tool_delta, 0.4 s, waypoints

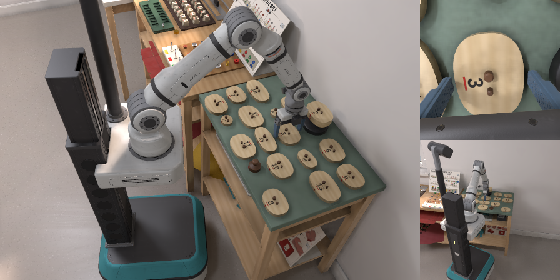R 330 1133 1033, 0 100 0, 94 0 35, 97. Base. Camera 1156, 1 76 65, 100 -1 0

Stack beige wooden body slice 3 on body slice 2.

R500499509 B500500500
